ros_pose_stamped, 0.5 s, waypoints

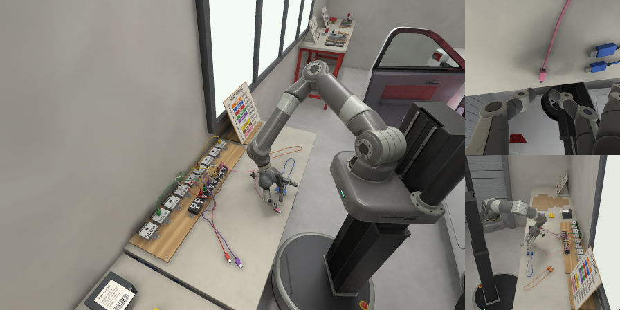R 352 -60 73, -37 30 -88, -63 -77 0, 24, tips 0 -25 176, 30 125 157, 0 22 178, -30 124 157. Base. Camera 528 639 951, 4 -76 -65, -100 -4 -1
pose: {position: {x: 0.3516, y: -0.0597, z: 0.0729}, orientation: {x: -0.913, y: 0.325, z: 0.231, w: 0.083}}
gripper: {position: 0.0235}
thumb: {thumb_x: 0.0000, thumb_y: -0.0247, thumb_z: 0.1756}
index: {index_x: 0.0303, index_y: 0.1248, index_z: 0.1569}
middle: {middle_x: 0.0000, middle_y: 0.0221, middle_z: 0.1780}
ring: {ring_x: -0.0303, ring_y: 0.1245, ring_z: 0.1570}
base: {forward: 0.0000, left: 0.0000, turn_left: 0.000}

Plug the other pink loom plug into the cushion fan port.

pose: {position: {x: 0.3506, y: -0.0599, z: 0.0399}, orientation: {x: -0.915, y: 0.378, z: 0.130, w: 0.054}}
gripper: {position: 0.0236}
thumb: {thumb_x: 0.0000, thumb_y: -0.0240, thumb_z: 0.1754}
index: {index_x: 0.0303, index_y: 0.1242, index_z: 0.1567}
middle: {middle_x: 0.0000, middle_y: 0.0222, middle_z: 0.1780}
